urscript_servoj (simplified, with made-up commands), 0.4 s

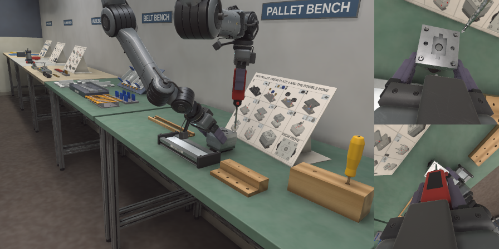R joints 8 -3 -30 87 15 -97 58, 434 -48 252, -1 0 -100, -68 -73 1, 46. L joints 9 -2 -83 45 44 -33 54, 368 -12 64, 71 1 -71, 1 -100 0, 80. Torso joints 761. Base. Camera -308 -766 408, 56 77 -29, 81 -58 4
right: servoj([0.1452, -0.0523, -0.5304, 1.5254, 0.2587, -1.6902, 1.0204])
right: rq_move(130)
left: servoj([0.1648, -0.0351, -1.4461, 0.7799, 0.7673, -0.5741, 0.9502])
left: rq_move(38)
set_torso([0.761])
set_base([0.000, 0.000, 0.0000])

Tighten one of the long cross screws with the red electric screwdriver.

right: servoj([0.1474, -0.0570, -0.5319, 1.5146, 0.2584, -1.6814, 1.0203])
right: rq_move(157)
left: servoj([0.1652, -0.0355, -1.4463, 0.7788, 0.7673, -0.5746, 0.9500])
left: rq_move(65)
